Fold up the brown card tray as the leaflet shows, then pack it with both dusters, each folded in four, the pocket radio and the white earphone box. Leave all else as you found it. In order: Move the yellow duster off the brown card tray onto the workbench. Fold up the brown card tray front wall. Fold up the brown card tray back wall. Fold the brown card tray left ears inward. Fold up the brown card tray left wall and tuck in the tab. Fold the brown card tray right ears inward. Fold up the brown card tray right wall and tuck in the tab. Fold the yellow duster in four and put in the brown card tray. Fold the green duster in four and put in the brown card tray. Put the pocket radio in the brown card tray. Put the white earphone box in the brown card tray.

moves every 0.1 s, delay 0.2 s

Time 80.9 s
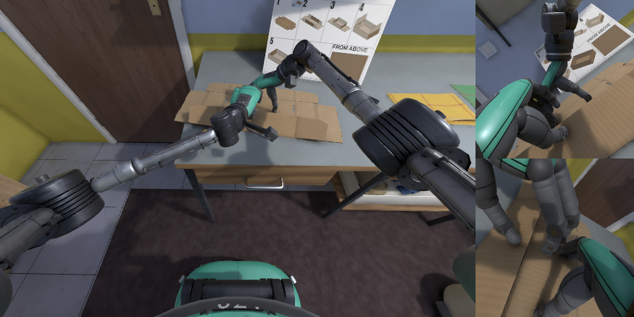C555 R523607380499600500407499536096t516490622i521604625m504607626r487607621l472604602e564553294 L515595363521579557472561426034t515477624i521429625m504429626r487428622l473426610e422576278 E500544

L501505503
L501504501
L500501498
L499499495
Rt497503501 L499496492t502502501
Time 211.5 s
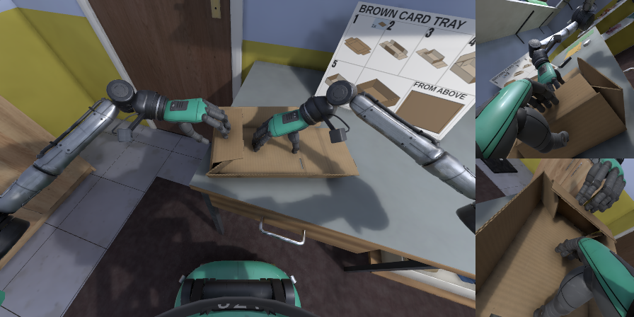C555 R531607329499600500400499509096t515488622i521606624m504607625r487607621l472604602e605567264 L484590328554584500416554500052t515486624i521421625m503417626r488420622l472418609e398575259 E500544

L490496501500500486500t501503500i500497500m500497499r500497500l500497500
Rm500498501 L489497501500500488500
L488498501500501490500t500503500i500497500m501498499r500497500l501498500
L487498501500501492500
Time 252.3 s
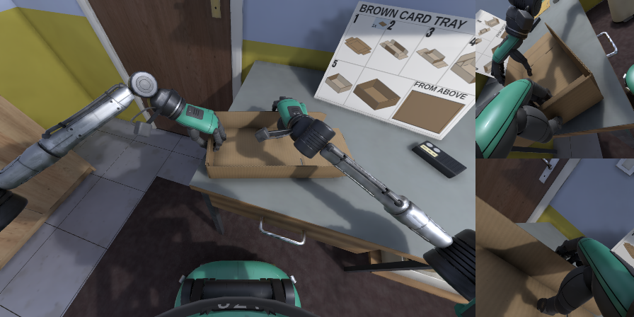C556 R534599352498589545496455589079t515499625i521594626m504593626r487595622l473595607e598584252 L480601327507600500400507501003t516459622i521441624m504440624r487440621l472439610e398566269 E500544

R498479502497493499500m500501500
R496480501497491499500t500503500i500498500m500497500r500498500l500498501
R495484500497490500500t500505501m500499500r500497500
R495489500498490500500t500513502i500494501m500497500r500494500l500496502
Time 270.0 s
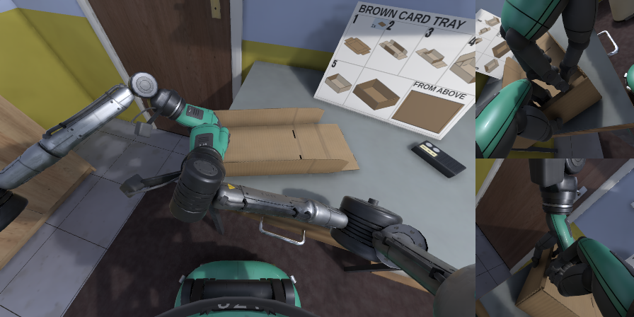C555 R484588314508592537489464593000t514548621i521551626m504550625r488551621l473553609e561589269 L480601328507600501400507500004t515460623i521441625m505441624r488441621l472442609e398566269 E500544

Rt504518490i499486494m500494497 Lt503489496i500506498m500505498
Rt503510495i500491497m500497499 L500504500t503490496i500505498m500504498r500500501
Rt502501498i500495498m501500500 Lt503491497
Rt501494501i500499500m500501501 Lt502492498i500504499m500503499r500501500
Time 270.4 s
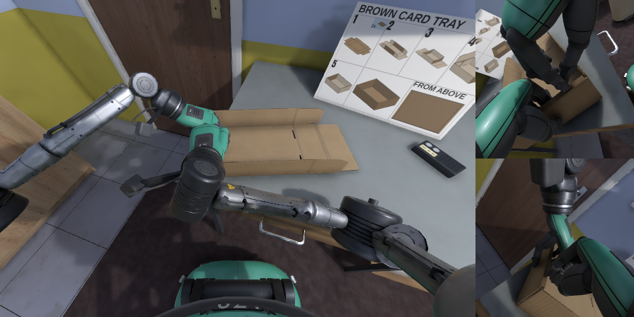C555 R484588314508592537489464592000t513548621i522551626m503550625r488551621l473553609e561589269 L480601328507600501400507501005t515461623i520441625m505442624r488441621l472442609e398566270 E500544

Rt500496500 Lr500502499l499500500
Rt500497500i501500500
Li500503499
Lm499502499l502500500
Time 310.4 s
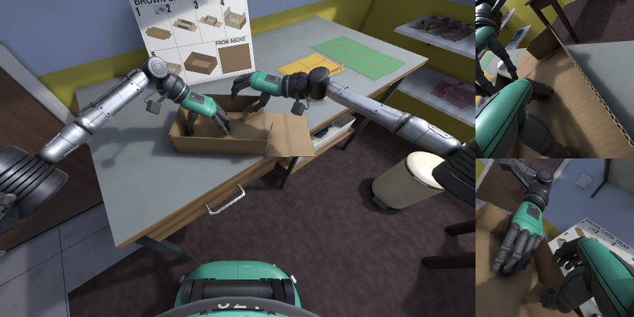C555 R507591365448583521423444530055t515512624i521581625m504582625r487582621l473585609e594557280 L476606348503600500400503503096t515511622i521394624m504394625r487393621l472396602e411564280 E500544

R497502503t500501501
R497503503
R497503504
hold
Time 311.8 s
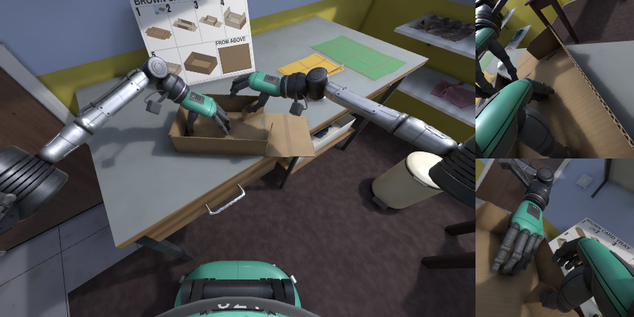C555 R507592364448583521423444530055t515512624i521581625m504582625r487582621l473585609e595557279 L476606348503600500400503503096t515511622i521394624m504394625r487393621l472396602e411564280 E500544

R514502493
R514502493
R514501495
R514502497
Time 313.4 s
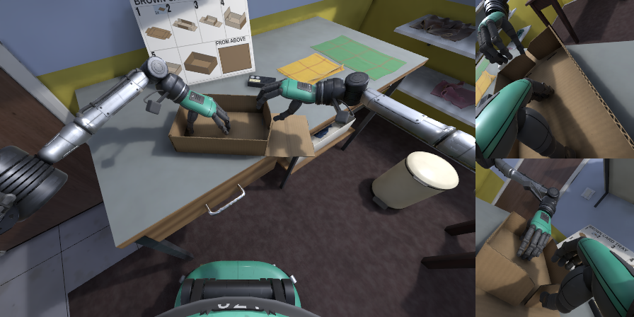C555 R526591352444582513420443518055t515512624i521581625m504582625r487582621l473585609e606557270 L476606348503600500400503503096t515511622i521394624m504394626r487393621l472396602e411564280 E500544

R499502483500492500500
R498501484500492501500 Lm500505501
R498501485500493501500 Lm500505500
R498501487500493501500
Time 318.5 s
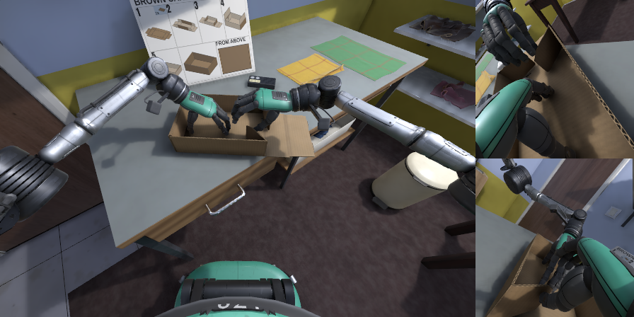C555 R506591340442581502419442502056t515511625i521581625m504582625r487582621l473585609e600559274 L476606348503600500400503503096t515511622i521394624m504394625r487393621l472396602e411564280 E500544

R494502495
R496502497
R497501498t501502500
Rt501502499
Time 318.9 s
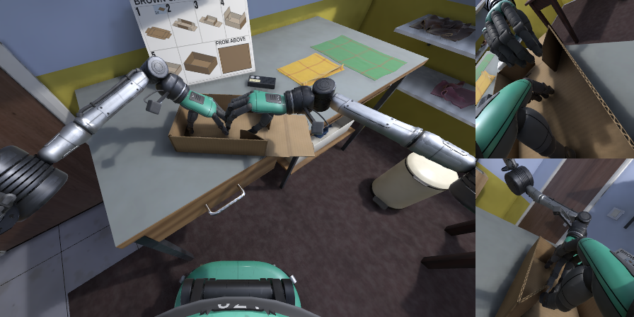C555 R503591337442581502419442502055t515511625i521581625m504582625r487582621l473585609e601559274 L476606348503600500400503503096t515511622i521394624m504394625r487393621l472396602e411564280 E500544

hold
hold
hold
hold
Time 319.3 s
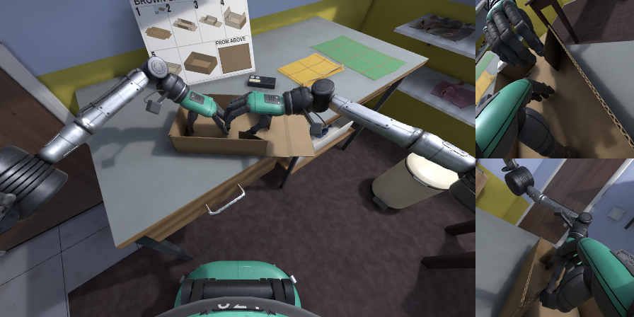C555 R503591337442581502419442502054t515512624i521581625m504582625r487582621l473585609e601559274 L476606348503600500400503503096t515511622i521394624m504394625r487393621l472396602e411564280 E500544

hold
Rt501500501
hold
hold
Rt501500500
hold
Rt500499500
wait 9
Lm501504501
Rt501500499
hold
hold
Lm500504501
hold
Rt500501501
hold
hold
hold
hold
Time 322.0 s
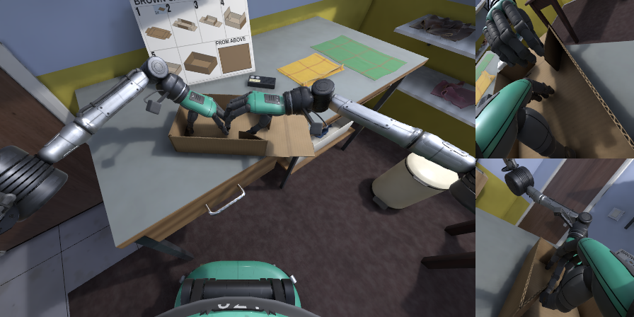C555 R503591337442581502419442502055t515512625i521581625m504582625r487582621l473585609e601559274 L476606348503600500400503503096t515511622i521394624m504394625r487393621l472396602e411564280 E500544

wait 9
R501502502
R503502503
R506501505
R508501507
R512501510t501500499
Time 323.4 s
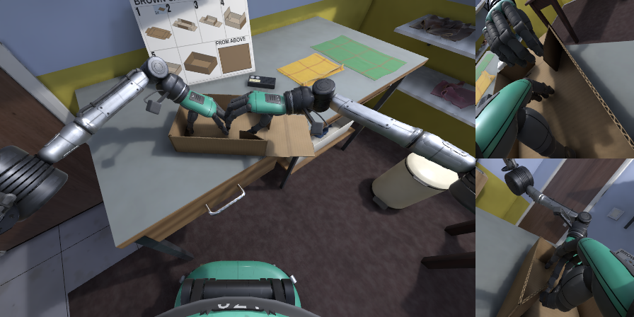C555 R504591338442581502419442502054t515512625i521581625m504582625r487582621l473585609e601559274 L476606348503600500400503503096t515511622i521394624m504394625r487393621l472396602e411564280 E500544

R514502510
R516502509t500499500
R517501507
R517501505
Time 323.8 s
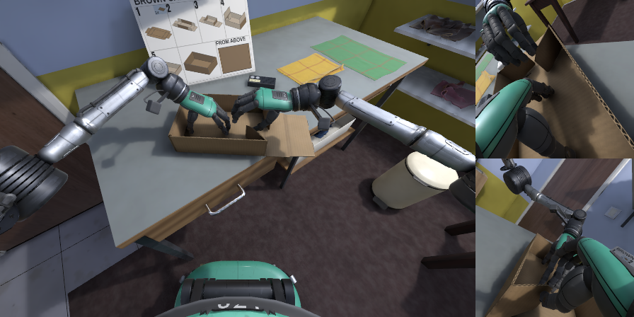C555 R509591341441581502419441502055t515512624i521581625m504582625r487582621l473585609e601559273 L476606348503600500400503503096t515511622i521394624m504394625r487393621l472396602e411564280 E500544

R516502503e506495497
R515502502t500501500
R514502502
R513502502500501500500
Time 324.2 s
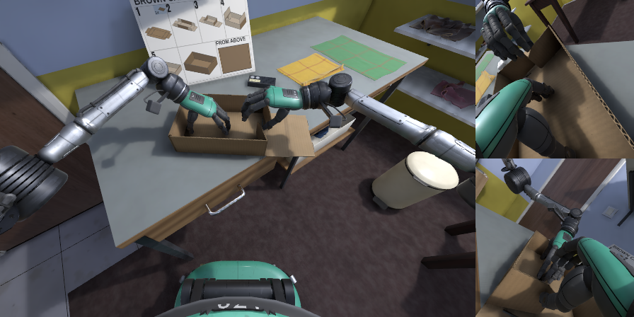C555 R516591342441581502419441502055t515511624i521581625m504582625r487582621l473585609e603558272 L476606348503600500400503503096t515511622i521394624m504394625r487393621l472396602e411564280 E500544

R512502503500503500500
R510502507500505500500
R508502511499506499500
R508502514499508499500
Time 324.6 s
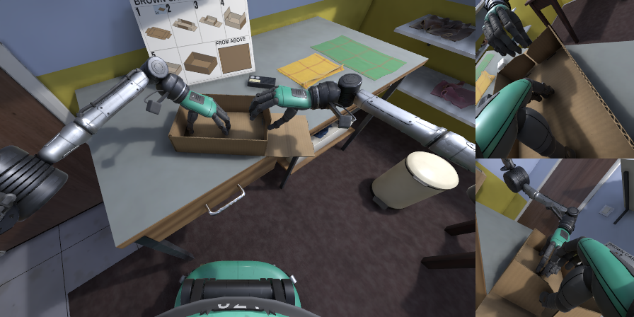C555 R521591344442581504419441505055t515512624i521581625m504582625r487582621l473585609e605558270 L476606348503600500400503503096t515511622i521394624m504394625r487393621l472396602e411564280 E500544

R507502516500509499500
R505503517500510499500
R503502518500510499500
R502502517500509499500
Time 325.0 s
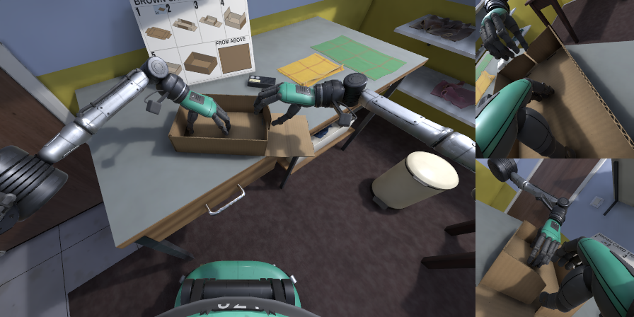C555 R524591350444582511420443515055t515512624i521581625m504582625r487582621l473585609e605558270 L476606348503600500400503503096t515511622i521394624m504394625r487393621l472396602e411564280 E500544

R501502517500509499500e500495503
R501502516499509499500
R501501515500508499500
R500502510500505500500
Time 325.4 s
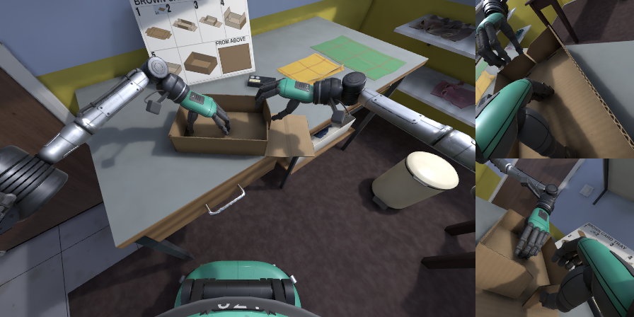C555 R525591357447583517421444526055t515512624i521581625m504582625r487582621l473585609e605556271 L476606348503600500400503503096t515511622i521394624m504394625r487393621l472396602e411564280 E500544

R500502507500503500500
R500502504500502500500
hold
hold
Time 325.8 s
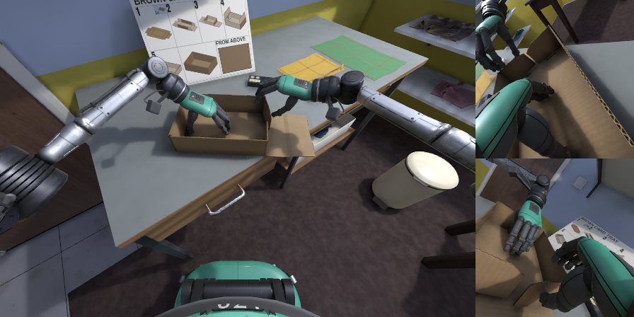C555 R525592360448583520423444530055t515512624i521581625m504582625r487582621l473585609e605556271 L476606348503600500400503503096t515511622i521394624m504394625r487393621l472396602e411564280 E500544

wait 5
R499502500
R496502500
R492502499
R489501499
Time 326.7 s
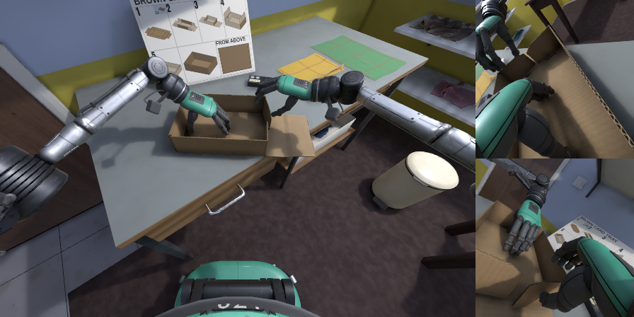C555 R525592360448583521423444530055t515512624i521581625m504582625r487582621l473585609e605557271 L476606348503600500400503503096t515511622i521394624m504394625r487393621l472396602e411564280 E500544

R485501499
R482501499
R480502501
R481502504
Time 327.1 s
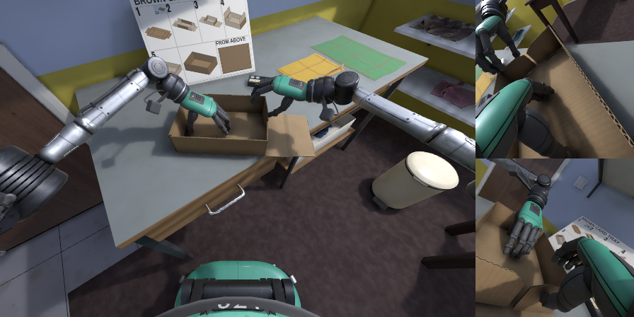C555 R520592359448583521423444530055t515512624i521581625m504582625r487582621l473585609e603557273 L476606348503600500400503503096t515511622i521394624m504394625r487393621l472396602e411564280 E500544

R480502506e490497511
R481501508e489496511
R482501509
R485502510
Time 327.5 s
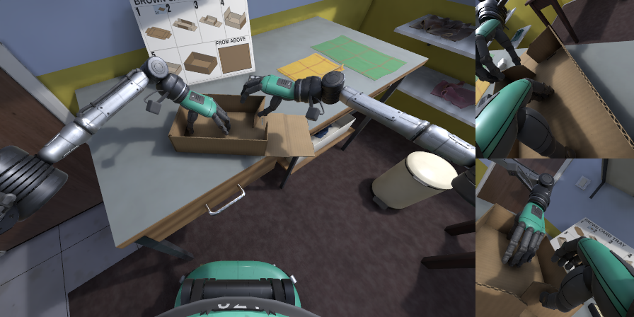C556 R512592361448583521423444530055t515512624i521581625m504582625r487582621l473585609e599556277 L476606348503600500400503503096t515511622i521394624m504394625r487393621l472396602e411564280 E500544

R488502509
R491502508
R494501507
R495502506
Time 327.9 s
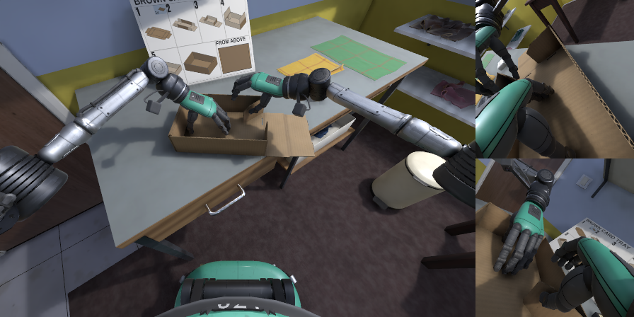C555 R506592365448583521423444530055t515511624i521581625m504582625r487582621l473585609e594557280 L476606348503600500400503503096t515511622i521394624m504394625r487393621l472396602e411564280 E500544

R497501505
R498502503
hold
hold
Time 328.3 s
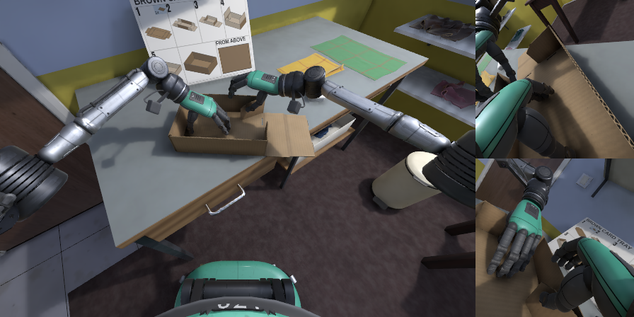C555 R505592367448583521423444530055t515511624i521581625m504582625r487582621l473585609e592557282 L476606348503600500400503503096t515511622i521394624m504394625r487393621l472396602e411564280 E500544

hold
hold
hold
hold
Rt499501500
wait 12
Lt501497500
hold
hold
hold
hold
hold
hold
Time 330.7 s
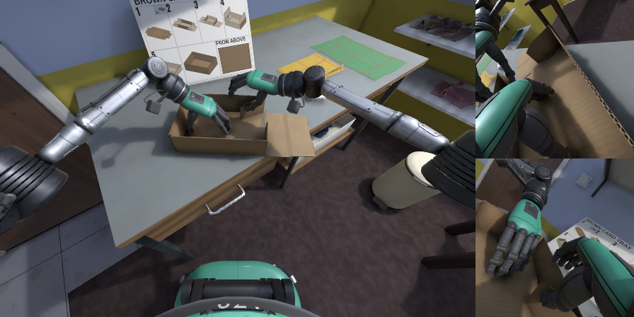C555 R504592367448583521423444530055t515511624i521581625m504582625r487582621l473585609e592557282 L476606348503600500400503503096t515510622i521394624m504393625r487393621l472396602e411564280 E500544

hold
Lm500505501
hold
hold
hold
hold
hold
Rt500499500
hold
Lm500506501
hold
hold
Rt500501500
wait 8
Lm501506502
hold
Lt501498501
hold
hold
R499502501
Rt499501500 Lm500505501
hold
hold
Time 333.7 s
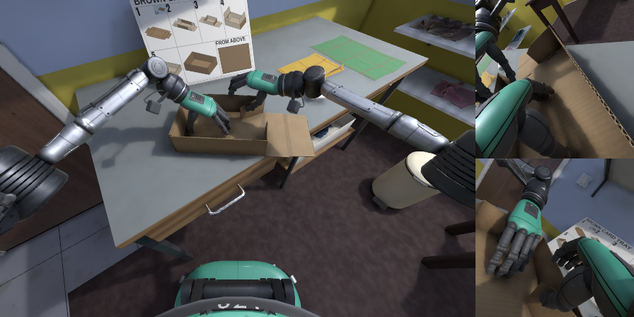C555 R504592367448583521423444530055t515512624i521581625m504582625r487582621l473585609e591557282 L477606348503600500400503503096t516511622i521394624m504394626r487393621l472396602e411564280 E500544

hold
Lm500504501
R500502501
hold
hold
Lm500504500
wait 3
Rt500500499
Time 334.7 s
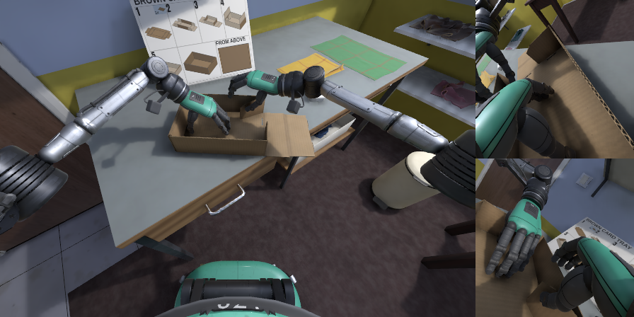C555 R504592367448583521423444530054t515512624i521581625m504582625r487582621l473585609e591557282 L477606348502600500400502503096t516510622i521394624m504394625r487393621l472396602e411564280 E500544

hold
Rt500499500
Lm501504502
hold
Lm501503502
Lt501498500
hold
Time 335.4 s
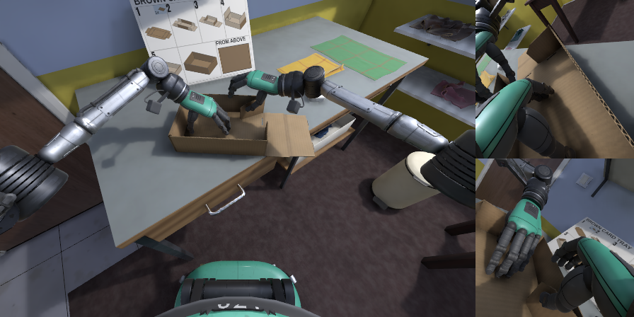C555 R504592367448583521423444530055t515511624i521581625m504582625r487582621l473585609e591557282 L476606348503600500400503503096t516510622i521394624m504394626r487393621l472396602e411564280 E500544

R501502500t500501500
R502502498 Lm500504501
R504502496
R507501493
R510501491
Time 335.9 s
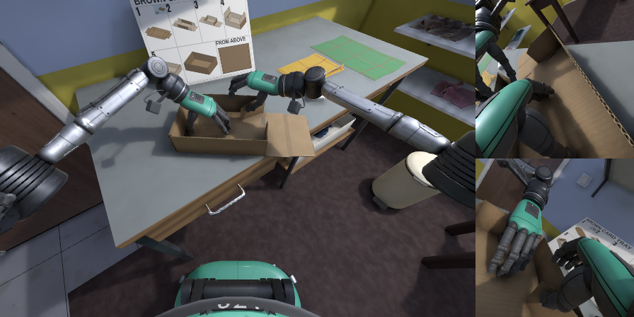C555 R505592366448583521423444530055t515512624i521581625m504582625r487582621l473585609e593557281 L476606348503600500400503503096t516510622i521394624m504394626r487393621l472396602e411564280 E500544

R513502491
R514502491
R515502492 Lm500504500
R516501494
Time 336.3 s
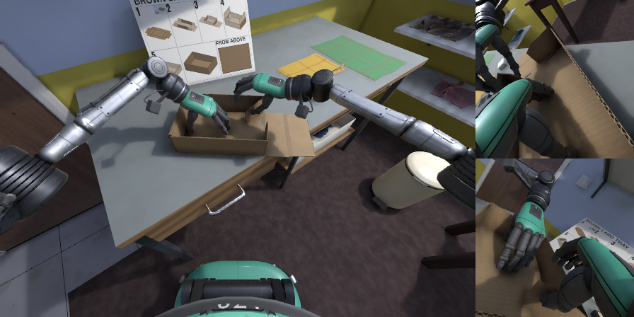C555 R510592362448583521423444530055t515512624i521581625m504582625r487582621l473585609e598558277 L476606348503600500400503503096t516510622i521394624m504394626r487393621l472396602e411564280 E500544

R516502496
R515502497e509495494
R515502499
R516501499
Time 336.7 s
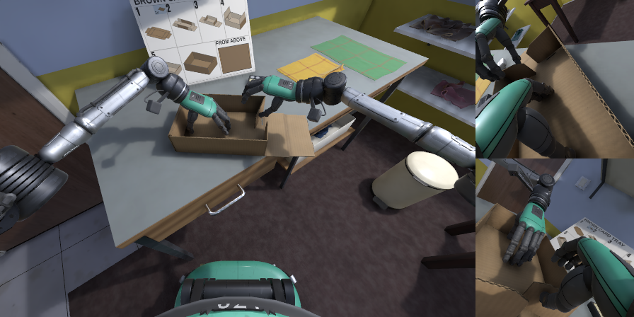C555 R517592359448583521423444530055t515512624i521581625m504582625r487582621l473585609e602557273 L476606348502600500400502503096t516510622i521394624m504394625r487393621l472396602e411564280 E500544

R517503498t500499500i500501500m500501500r500501500l500501500
R520502496500499501500i500502500r500502500 Lm500504502
R523503492500499502500i500501500r500501500
R527504489501499502500t500497500i500503500m500502500r500503500l500502500
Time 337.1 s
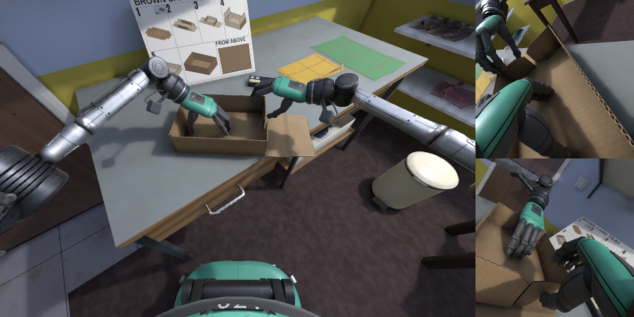C555 R524592358447583521423444530056t515511624i521582625m504582625r487583621l473586609e605557270 L476607348502600500400502503096t516510622i521394624m504394625r487393621l472396602e411564280 E500544

R529504487501498503500t500499500i500501500m500501500r500501500l500501500
R530504486501498503500t500497500i500503500m500503500r500503500
R531504485501498503500t500499500i500501500m500501500r500501500e512505479
R531504485501498503500t500496500i500504500m500504500r500504500l501501500e511506479
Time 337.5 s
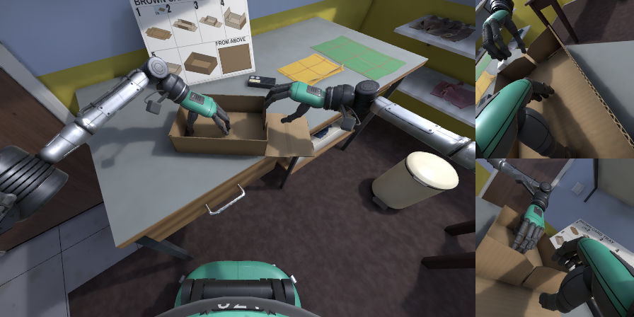C555 R535593353444580521425440528059t515510624i521584626m504584625r487585621l473587609e611558263 L476606348503600500400503503096t516510622i521394624m504394626r487393621l472396602e411564280 E500544

R531505485500498503500t500499500i500501500m501501500r500501500l500502500e509507480 Lm500504501
R531505486500498503500t500496500i500504500m501504500r500504500l500504499e507508480
R530505486501498503500t500499500i500501500m500501500r500501500l499502500e505509481
R530506486501498503500t500495500i500504500m500504500r500504500l500502499e504509481
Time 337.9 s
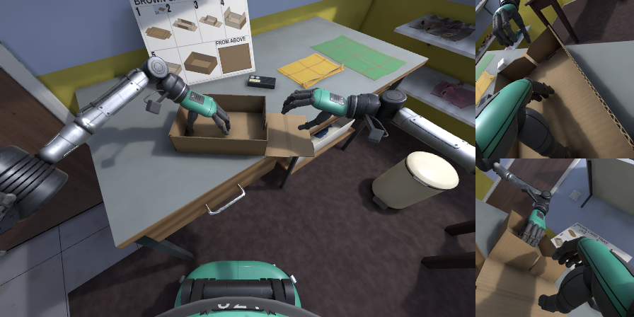C555 R548593346440577521427437525065t515507624i521587626m504587625r487588622l473589609e615561254 L476606348503600500400503503096t516510622i521394624m504394626r487393621l472396602e411564280 E500544

R529508486500498503500t500499500i500501500m500501500r500501500e502510483
R528512487500498503500t500494500i500505500m500505500r500505500l500504498e499513485 Lt502498500
R527516488501499504500t500499500i500501500m500501500r500501500l499504499e497513488
R525520489501499504500t500494500i500506500m500506500r500506500l499507498e496511491 Lm500504500
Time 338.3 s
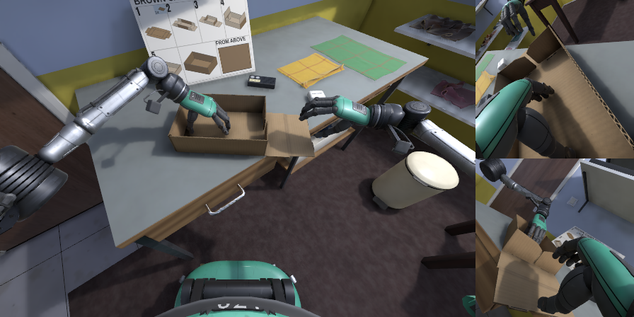C555 R560596339436574520429433522071t515504624i521590626m504590625r487591622l473588609e616565247 L476606348503600500400503503096t516510622i521394624m504394626r487393621l472396602e411564280 E500544

R524522490501498503500t500499500i500501500m500502500r500501500e494513494
R521524490500498503500t500493500i500506500m500507500r500506500l500507497e492514497
R520525491500498503500t500498500i500501500m500502500r500501500l500503499e493510499 Lt502498501m500504501
R517524493500499502500t500495500i500505500m500505500r500505500l499505498
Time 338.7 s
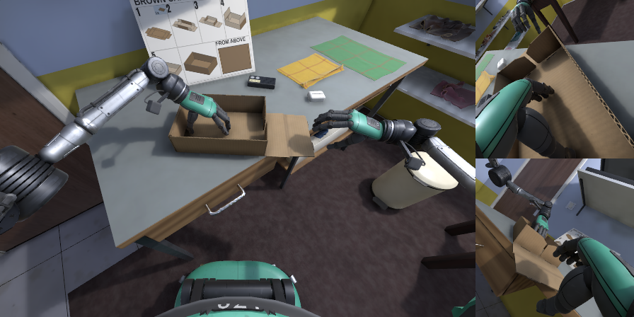C555 R570604334432570520432429520081t515499624i521595626m504595625r487595622l473594607e613571243 L476606348503600500400502503096t516510622i521394624m504394625r487393621l472396602e411564280 E500544

R512526494500499501500t500498500i500502500m500502500r500502500
R508526497t500497500i500503500m500503500r500503500l500503499
R504526499500500500500r500502500
R502524500500500500500
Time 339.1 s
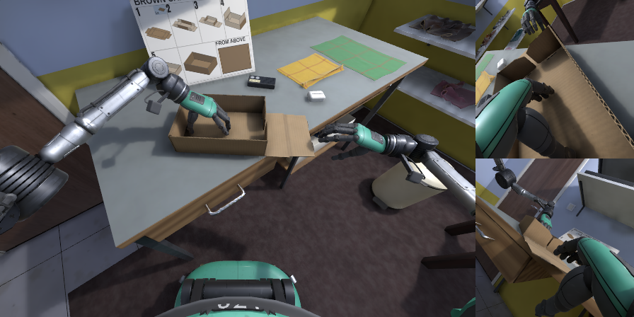C555 R575613332430568520434427518090t515494624i521599626m504599625r487599622l472599605e610574245 L476606348503600500400503503096t516511622i521394624m504394625r487393621l472396602e411564280 E500544

R500522500
R498519500
R497517501
R497512501 Lm500503502
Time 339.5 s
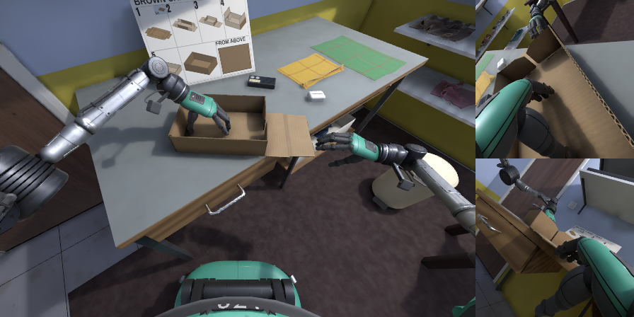C555 R576622331430568520434427518091t515493624i521600626m504600625r487601622l473599605e607578247 L476606348503600500400503503096t516510622i521394624m504394625r487393621l472396602e411564280 E500544

R498508501
R499505501
hold
hold
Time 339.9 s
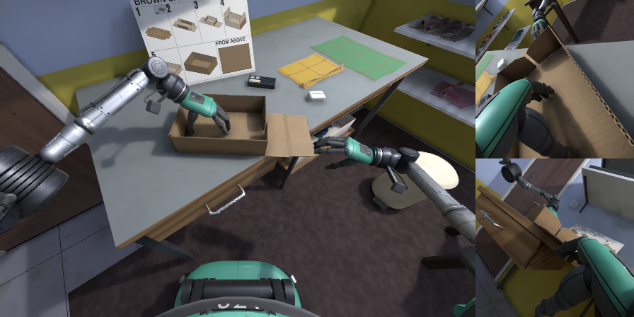C555 R575625331430568520434427518091t515493624i521600626m504600625r487601622l473599605e605579249 L476606348503600500400503503096t516510622i521394624m504394626r487393621l472396602e411564280 E500544

hold
hold
hold
Lm500503500
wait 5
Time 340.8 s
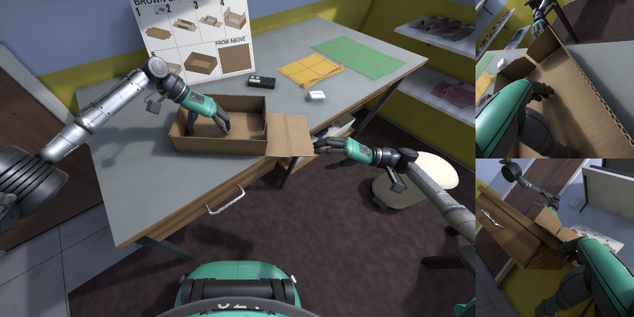C555 R575625331430568520434427518091t515493624i521600626m504600625r487601622l473599605e605579249 L476606348503600500400503503096t516510622i521394624m504393625r487393621l472396602e411564280 E500544

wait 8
Lt501498500m500503501
hold
hold
Lm500503502
hold
hold
Lm500503501
hold
hold
R498502500
R496502501
R493502501
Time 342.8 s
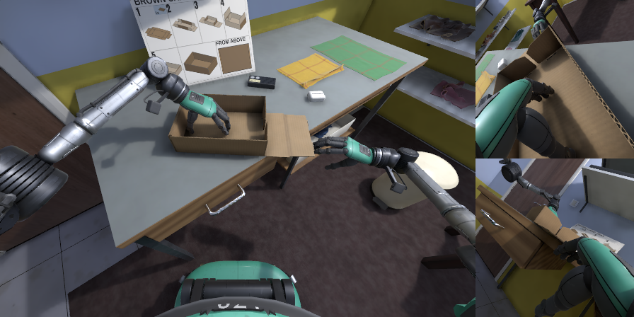C555 R575625331430568520434427518091t515493624i521600626m504600625r487601622l473599605e605579249 L476606348503600500400503503096t516510622i521394624m504393626r487393621l472396602e411564280 E500544

R489501501
R487501501 Lm500503500
R488499501
R490497501e505498496
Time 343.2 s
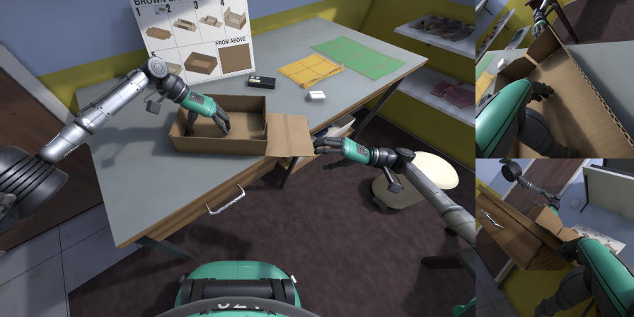C555 R571625331430569520434427518091t515493624i521600626m504600625r487601622l473599605e605580247 L476606348503600500400503503096t516510622i521394624m504393626r487393621l472396602e411564280 E500544

R492493501
R494489501 Lt502498501
R496487501
R496485501 Lm500503501
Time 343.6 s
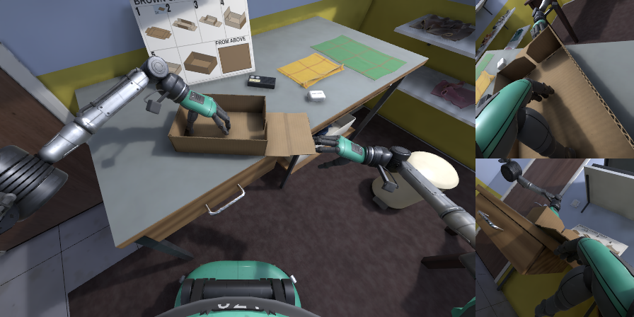C556 R567623332430569520434427518091t515493624i521600626m504600625r487601622l473599605e607579245 L476606348502600500400502503096t516510622i521394624m504394625r487393621l472396602e411564280 E500544

R495484502500499501500t500502500i500498500m500499500r500498500l499500500
R494483503500498501500t500505501
R493482504500497501500t501512502i499495501m500497500r500498500
R491482504500497500500t501519502i499491501m500495500
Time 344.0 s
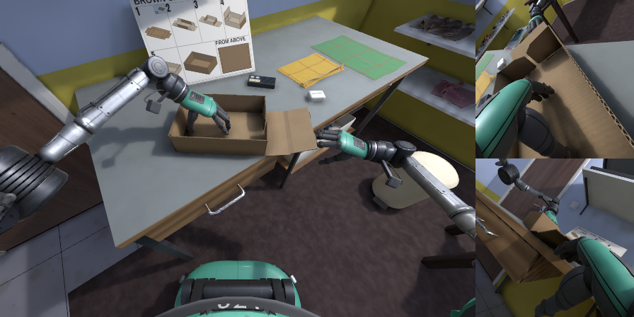C555 R565616332429568519434427518089t515494625i521599626m504599626r487600622l473598606e608577244 L476606348503600500400503503096t516510622i521394624m504394625r487393621l472396602e411564280 E500544

R490481504500497501500t501517501r500497500l499500500
R489481505500497501500t501521499i500489501m500494500l499500500 Lm500502502
R488481506500496500500t500512499i500493500r500497500l500499500e502493508
R486482506500496500500t499484498i501506498m500503499e501493509
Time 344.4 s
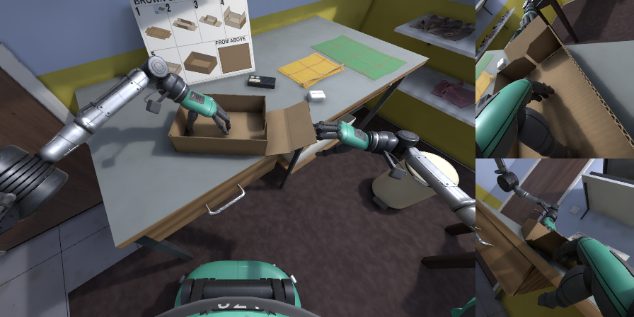C556 R562608333428567516435426515063t516513627i520590627m504593626r487597622l472596607e609576246 L476606348503600500400502503096t516510622i521394624m504394625r487393621l472396602e411564280 E500544

R485482507500496501500t499487498i501500498m500496499r500490500l500493502
R483484507500497501500t499483499i500505499m500501500r500496500l499500500
R483485507500497501500t500495499r500499500l499501500
R482486507500496502500i500502500r500501500 Lm500502500
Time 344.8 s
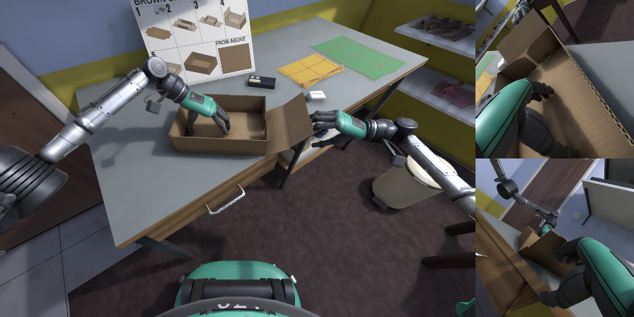C555 R556600336426567512434425511066t515508625i521588626m504588625r487591622l473589609e608574250 L476606348503600500400503503096t516510623i521394624m504394626r487393621l472396602e411564280 E500544

R481486507500496502500i500501500m499501500r500499500l500502499
R481488507500497502500t500504500i500498500m499499500
R481488506501497502500t500510500i500496500m500497499r500497500l500499500
R482489506t501516500i500492500m500495499 Lt501498500
